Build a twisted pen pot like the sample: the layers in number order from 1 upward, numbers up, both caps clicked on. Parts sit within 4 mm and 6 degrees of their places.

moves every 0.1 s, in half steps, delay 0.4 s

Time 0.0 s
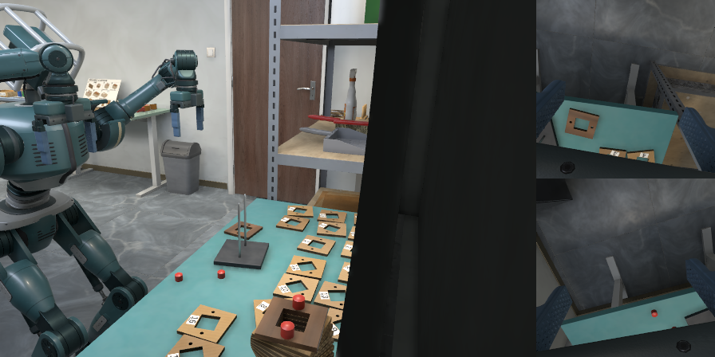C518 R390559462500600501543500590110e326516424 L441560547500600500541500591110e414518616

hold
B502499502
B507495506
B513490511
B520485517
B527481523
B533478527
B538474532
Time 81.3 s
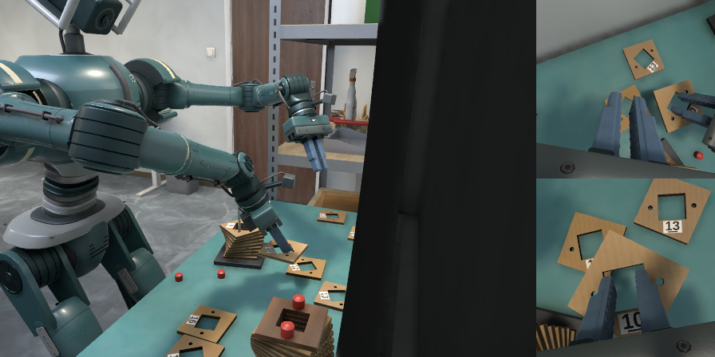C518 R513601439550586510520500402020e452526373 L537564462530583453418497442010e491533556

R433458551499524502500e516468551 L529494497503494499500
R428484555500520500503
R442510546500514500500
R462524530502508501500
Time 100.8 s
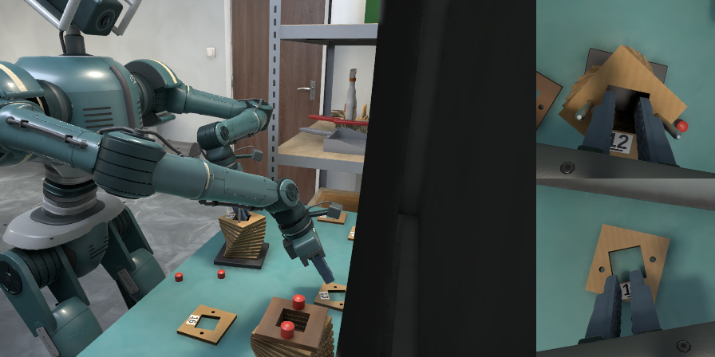C518 R537614424550587502504500400010e454538380 L490598468534594495484501401020e495545542

hold
hold
hold
R507510499502502501500 L500464500
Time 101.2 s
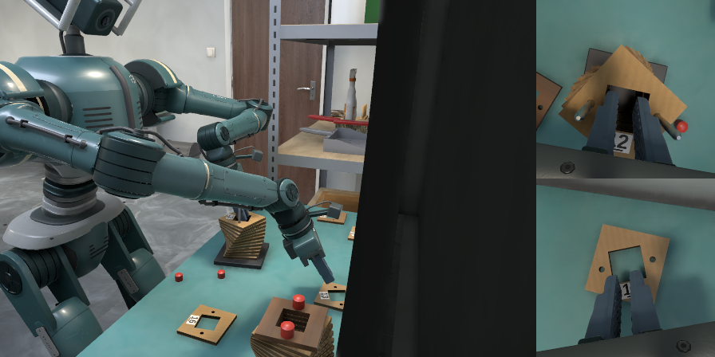C518 R537614424550587502504500400010e454538380 L490598468534594495484501401011e495545542

R516522499 L500428500e511458497
R522530500500502500500 L500404500
R524534501 L504400500
R521534502501502498500 L521414507500498500500
R518534500 L542438515500496500500
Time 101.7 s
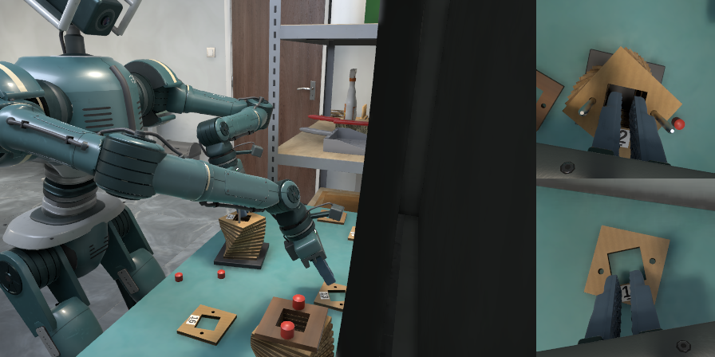C518 R539617424550587502503500400010e455540382 L490591468534594495484501401010e496541542

R510522498 L566486525500496500500
R504508500500500500512 L584528533500496500500
L592550536500494500500
R500498500500500500511 L592554536
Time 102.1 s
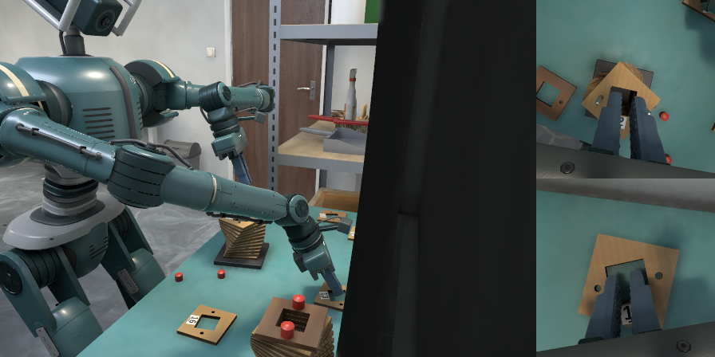C518 R543624424550587501502501400010e456546389 L494572470534594496485501401010e496531544

R500490500 L588556535501496498500
R497480501 L588556535501494498500e488512519
R491460509 L590558536500494500500e491510513
R481442519498502499500 L590556536498496499500
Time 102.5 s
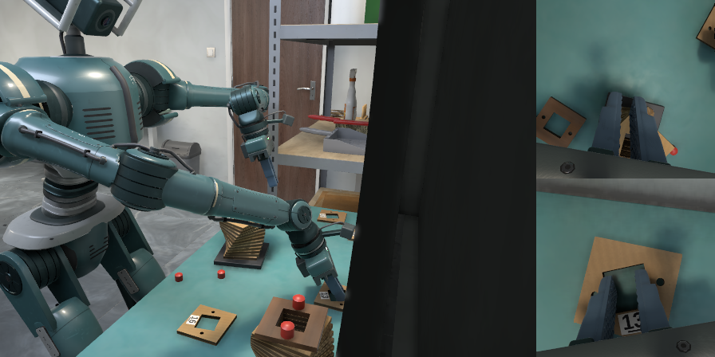C518 R544625424550587502502501400020e456547389 L513581477533594496489500401010e492535554

R465432532500504500500e505446478 L590556536498496499500
R455428544499506502500 L591556534501494498500
R449430550499508502500 L589556533501494498500
R447430554500508500500 L589556533
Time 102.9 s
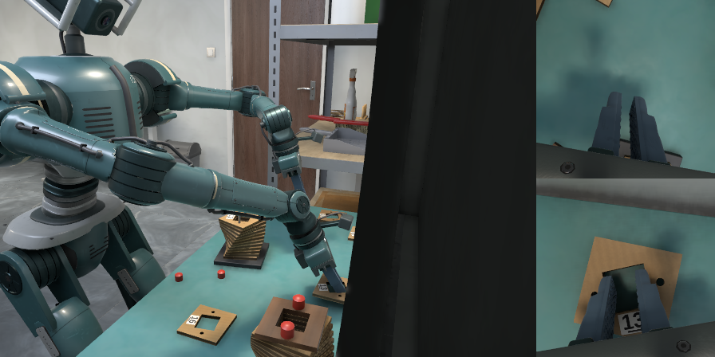C518 R542619425550586501502501400020e456544387 L530591484533594498492501400010e490537557

R446432551500506500500 L589556533498496499500
R446432551502506501500 L585554531
R448434552501508503500 L570544525
R447434554499508502500 L552532518501498498500
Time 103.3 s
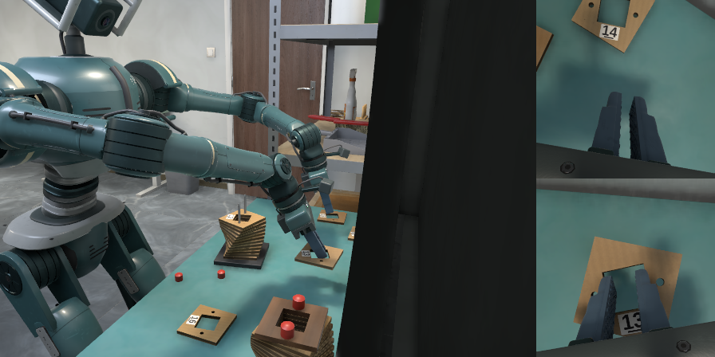C518 R531601436550586498496500400020e457530383 L552605493534594499496501400010e491542554

R444434556500508500500e506454528 L528518508
R441440557500508500500e506458532
R438456562500506500500e506466539
R434472567499506502500
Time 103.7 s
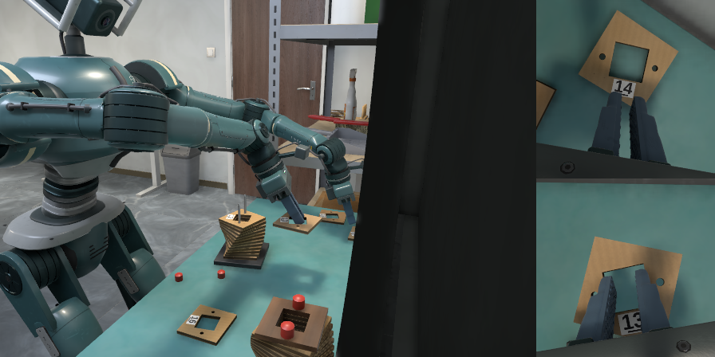C518 R521588446550587496492500400020e457523384 L566613498534594499498500400010e493545548

R434496567499506502500
R434516565500506500503
R448526552
R465526536500502500500
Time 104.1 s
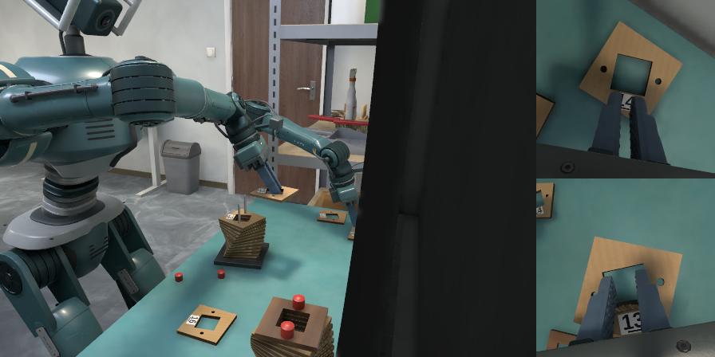C518 R508577459550586493486500401020e458514391 L568615499534594500499500400010e493546546

R484516519
hold
hold
hold
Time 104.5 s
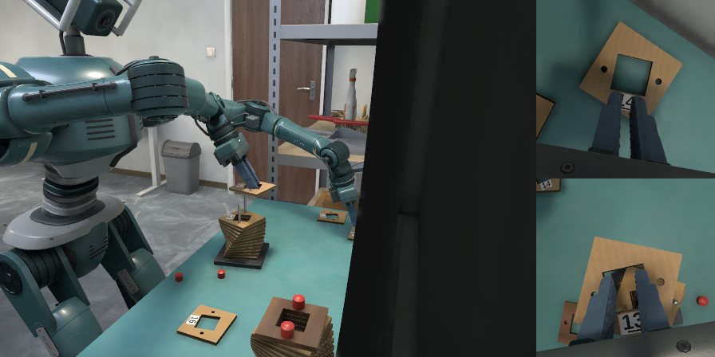C518 R495580472550586491483500402020e461515404 L569615499534594500499500400010e493546546

R500500500
R496502495502500501507
R487504486
R482506479500502500500
R481506476498502499500
R485506481
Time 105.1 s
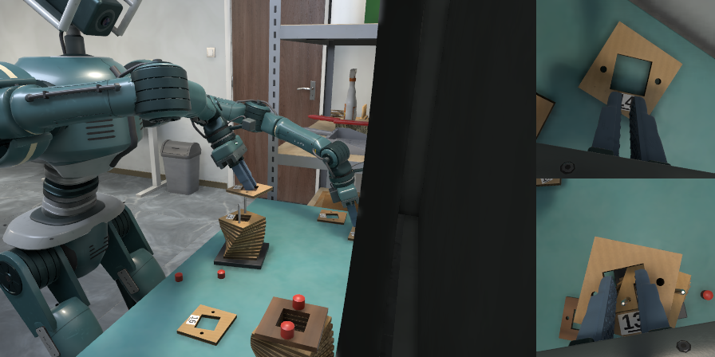C518 R494581473550586491483500402020e461515405 L569615499534594500499500400010e493546546

R493510492
R498512499 L504504500
R499514502 L514510498
R500524500 L524516497
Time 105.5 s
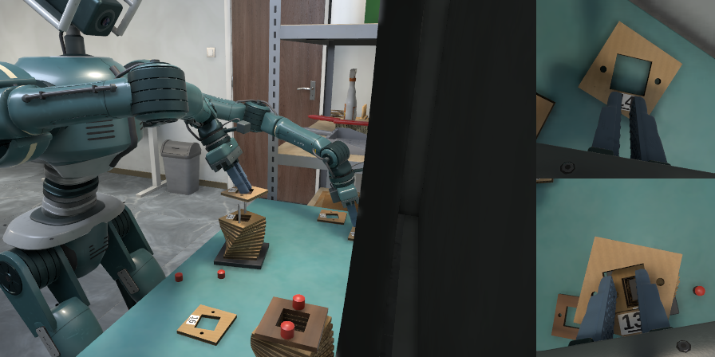C518 R491582469550586491482500402020e460515401 L568615499534594500499500400010e493546546

R500538500 L531520496
R500548500 L531526496
R500552500 L524530497
R500540500 L514526498
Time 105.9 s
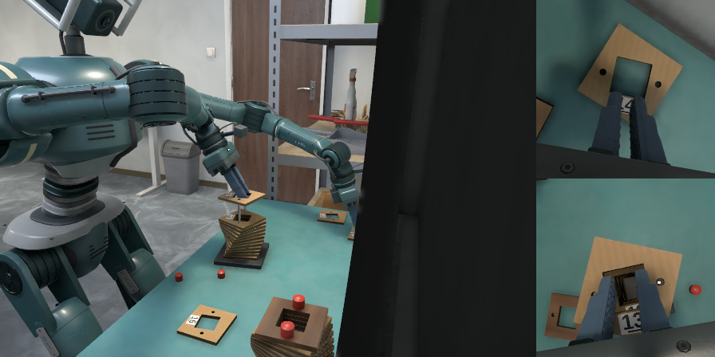C518 R490585468550586491482500402020e461517401 L571616499534594500499500400010e494548543

R500522500 L506514501
hold
hold
R500500500500500500490 L500500500500500500512
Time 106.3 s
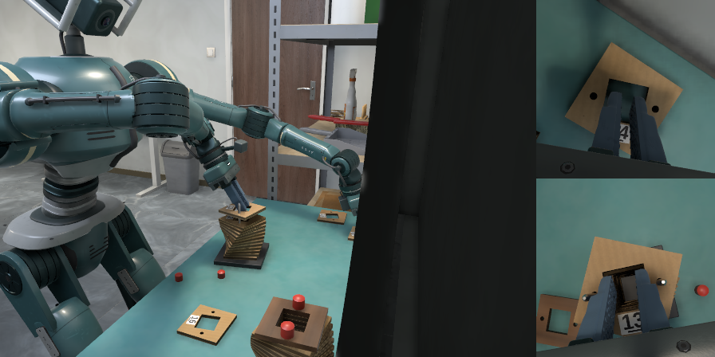C518 R490595468549586491482500402020e461523402 L576622498534594500499500400010e495551535

hold
hold
hold
hold
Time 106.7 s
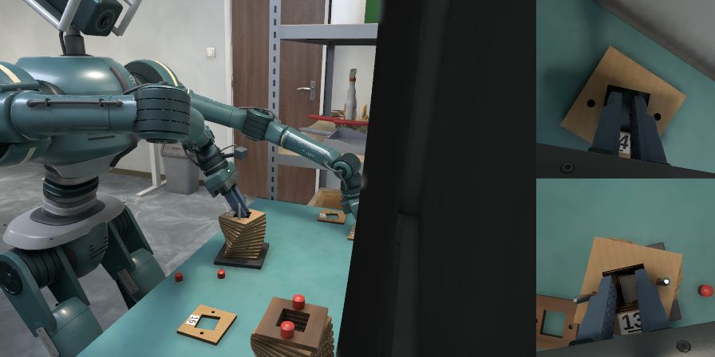C518 R490597468550586491482500402020e461524403 L577623498534594500499500400010e495551534

hold
R500466500 L500490500500500500507
R501428498e496456491 L498478499
R497404492e491440482 L488458496500502500500
R492404480 L472442492
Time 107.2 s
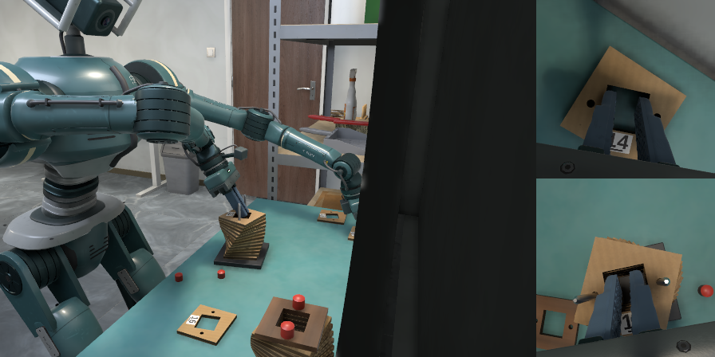C518 R490597468550586491482500402010e461524403 L577623498534594500499500400019e495551534

R483440446501500503500 L452432488500502500500
R475486415502500505500 L437430483500504500500
R473526405501502507500 L429430481500504500500
R472548406500502509500 L427432480499504502500e488466545
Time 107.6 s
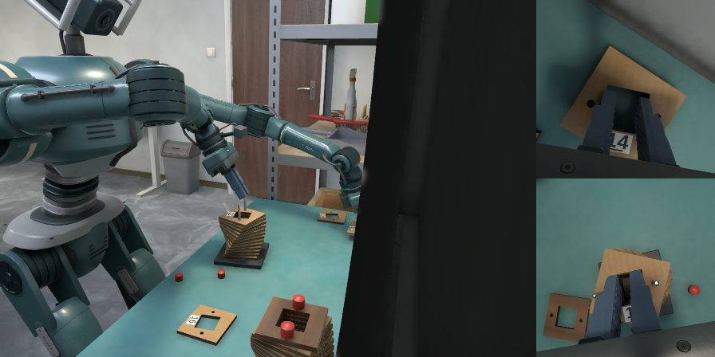C518 R489579466550586491482500402010e460513398 L574615497534594499498500400020e495547540

R473558409501500507500 L426434482499504502500
R473562409503500508500e458526417 L423436480499504502500
R472564411502500510500e454526424 L419438478499506502500
R473564414500500509500e451526429 L419444478
